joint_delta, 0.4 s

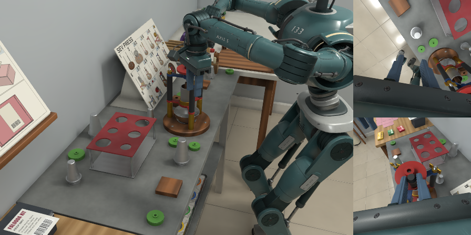R joints 92 55 -88 124 79 -37 16, 460 -51 270, 44 71 -55, 86 -51 3, 20. L joints 115 46 -101 93 107 -96 70, 479 233 284, 1 0 -100, 40 -92 0, 36. Torso joints 385. Base. Camera 598 1271 828, -5 -85 -53, -100 6 1

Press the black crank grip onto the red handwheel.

R491495493494496498499492 L499498500495500499498500 T499 B500500500
